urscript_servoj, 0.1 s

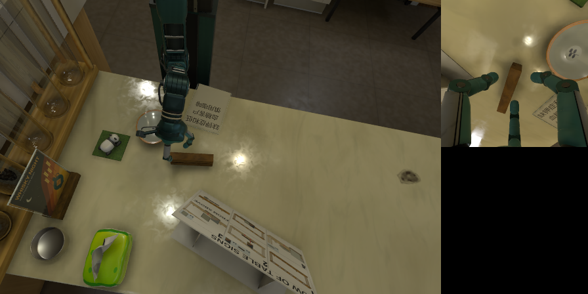R joints -12 -9 139 -13 -85 -164, 376 38 864, 11 2 -99, -99 12 -11, 66, tips 0 -41 153, 36 21 152, -36 21 152. Torso joints 654. Base. Camera 709 154 1673, -41 5 -91, -11 99 10
servoj([-0.2137, -0.1559, 2.4193, -0.2204, -1.4825, -2.8676])
rq_move(141)
set_thumb([0.000, -0.041, 0.153])
set_index([0.036, 0.021, 0.152])
set_middle([-0.036, 0.021, 0.152])
set_torso([0.654])
set_base([0.000, 0.000, 0.0000])

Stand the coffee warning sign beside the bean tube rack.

servoj([-0.3640, -0.0525, 2.3498, -0.2065, -1.6108, -2.8970])
set_index([0.036, 0.021, 0.153])
set_base([0.000, 0.000, -0.0003])
